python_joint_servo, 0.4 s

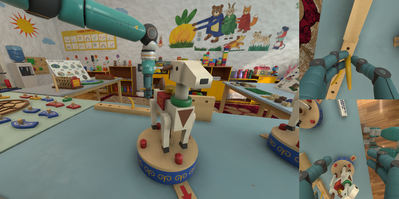R joints 133 67 -81 128 117 -85 -92, 349 -109 272, 0 0 -100, -100 0 0, 71, tips 0 -44 146, 12 43 147, -12 44 147. L joints 104 60 -84 78 -84 79 -113, 596 240 102, 1 1 -100, -90 -44 -1, 3, tips 0 11 146, 12 -9 147, -12 -9 147. Torso joints 413. Base. Head 25 19. Camera 185 40 239, 86 40 -33, 42 -91 0
right.servo_j([2.317, 1.177, -1.414, 2.237, 2.039, -1.482, -1.599])
right.gripper.move(0.071)
right.move_thumb(0.000, -0.044, 0.146)
right.move_index(0.012, 0.043, 0.147)
right.move_middle(-0.012, 0.044, 0.147)
left.servo_j([1.823, 1.045, -1.468, 1.360, -1.469, 1.387, -1.978])
left.gripper.move(0.003)
left.move_thumb(0.000, 0.011, 0.146)
left.move_index(0.012, -0.009, 0.147)
left.move_middle(-0.012, -0.009, 0.147)
torso.move(0.413)
base.move(0.000, 0.000, 0.000)
head.move(0.436, 0.336)

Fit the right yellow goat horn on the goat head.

right.servo_j([2.323, 1.179, -1.411, 2.236, 2.042, -1.485, -1.598])
right.move_thumb(0.000, -0.045, 0.146)
right.move_index(0.012, 0.044, 0.147)
left.servo_j([1.992, 1.138, -1.440, 1.598, -1.386, 1.526, -2.113])
left.gripper.move(0.000)
left.move_thumb(0.000, 0.008, 0.145)
left.move_index(0.012, -0.007, 0.146)
left.move_middle(-0.012, -0.006, 0.145)
torso.move(0.412)
